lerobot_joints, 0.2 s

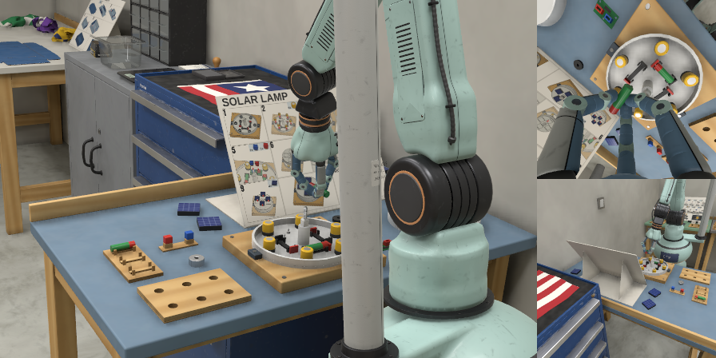R joints 9 3 132 -21 28 -86, 345 -106 138, 13 -21 -97, -6 97 -22, 7, tips 0 -22 146, 6 3 145, -5 3 145. Torso joints 256. Base. Camera -664 842 655, 73 -60 -34, -62 -78 4
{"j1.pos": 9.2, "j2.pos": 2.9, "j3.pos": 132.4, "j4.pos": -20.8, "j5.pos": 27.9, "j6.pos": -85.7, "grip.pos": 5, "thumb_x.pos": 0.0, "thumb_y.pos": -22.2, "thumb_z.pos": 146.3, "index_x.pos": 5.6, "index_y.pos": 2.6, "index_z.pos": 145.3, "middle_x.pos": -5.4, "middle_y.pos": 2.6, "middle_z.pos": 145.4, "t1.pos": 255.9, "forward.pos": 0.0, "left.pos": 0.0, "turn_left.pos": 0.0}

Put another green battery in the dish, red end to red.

{"j1.pos": 9.6, "j2.pos": 6.8, "j3.pos": 135.5, "j4.pos": -32.3, "j5.pos": 21.2, "j6.pos": -67.1, "grip.pos": 0, "thumb_x.pos": 0.0, "thumb_y.pos": -10.5, "thumb_z.pos": 141.1, "index_x.pos": -7.1, "index_y.pos": -4.6, "index_z.pos": 136.9, "middle_x.pos": 7.4, "middle_y.pos": -4.7, "middle_z.pos": 137.0, "t1.pos": 255.9, "forward.pos": 0.0, "left.pos": 0.0, "turn_left.pos": 0.0}
